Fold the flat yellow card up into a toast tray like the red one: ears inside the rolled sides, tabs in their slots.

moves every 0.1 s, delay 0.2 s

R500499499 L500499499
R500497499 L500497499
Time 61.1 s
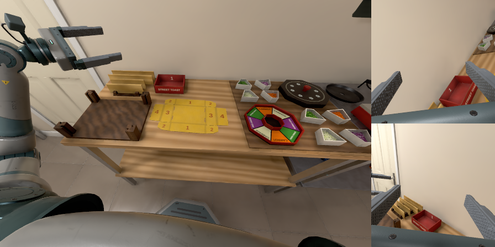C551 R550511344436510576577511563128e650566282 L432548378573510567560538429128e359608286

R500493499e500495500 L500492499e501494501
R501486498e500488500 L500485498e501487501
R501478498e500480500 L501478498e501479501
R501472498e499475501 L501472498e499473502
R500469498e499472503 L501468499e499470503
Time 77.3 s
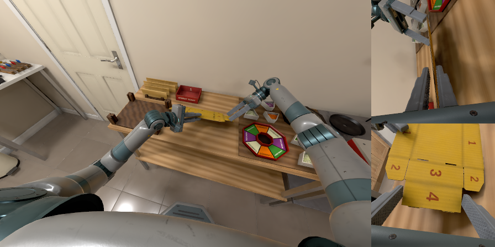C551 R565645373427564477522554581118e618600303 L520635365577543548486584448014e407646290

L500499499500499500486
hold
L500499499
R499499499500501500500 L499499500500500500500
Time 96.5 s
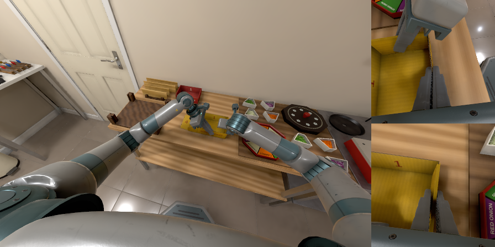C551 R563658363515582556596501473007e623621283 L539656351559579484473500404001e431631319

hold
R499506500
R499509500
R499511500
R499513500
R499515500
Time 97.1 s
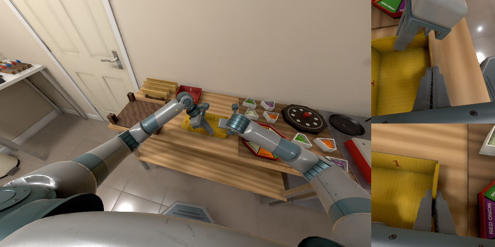C551 R563658364516582555596500473006e623621283 L539656351559579484473501404001e431631319

R499516500
hold
R499513499
hold
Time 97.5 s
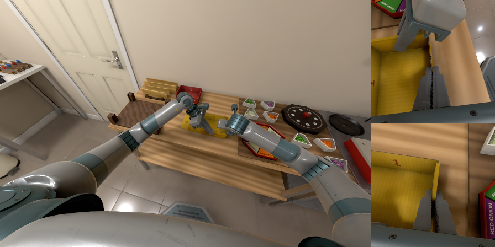C551 R563659364516582556596500473007e623622283 L539656351559579484473501404001e431631320

hold
hold
R499504499500500500500 L497500503500500500524
R499499498 L493500506499500500534
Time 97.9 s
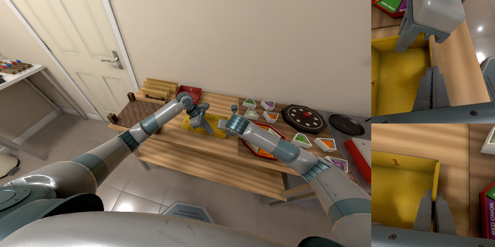C551 R563660364516582556596500473006e623622283 L539656351559579484473501404001e431631320

R499498498 L482500512499500498500
L471500514499500496505e479501495
L459501516499500495500e470502491
L452502516498500494500
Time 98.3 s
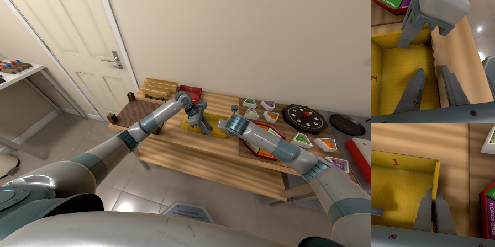C551 R563660363516582556596500473006e623622282 L534657354560578483473500404040e427631318

L447503517498500494500
L446504516498500494500
L451504516499500495500
L462503516499500496500
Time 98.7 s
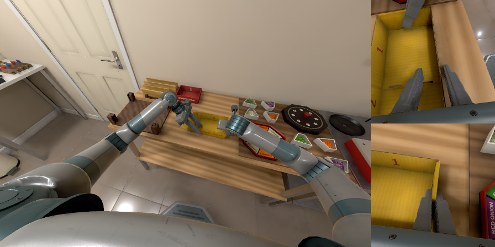C551 R563660363516582556596500473006e623622282 L517658360566573482473500404040e415631315

L482501520
L501500524
L519500525500503500500
L529500521500505501500
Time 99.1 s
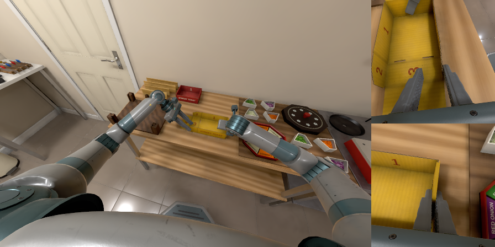C551 R563660363516582556596500473006e623622282 L509659367569570481473500404040e411629315

R500499499 L537499514501508501500e546489524
L539498506501511501500
L537499496501512500500
L532499487501513500500
